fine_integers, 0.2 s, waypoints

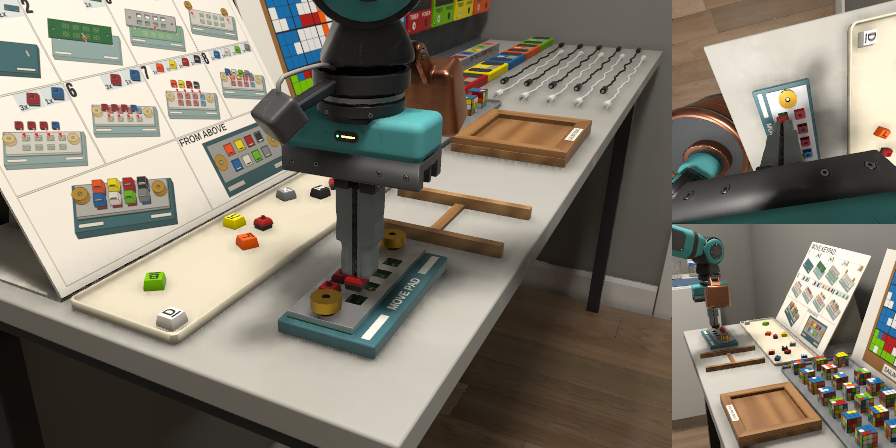R 395 526 55, 0 0 -100, 89 45 0, 3. Camera 20 819 293, 74 -54 -40, -59 -81 -1
39479,52554,5521,-16516,-26689,28,272

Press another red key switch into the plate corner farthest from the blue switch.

39503,52568,4172,-16543,-26670,36,43
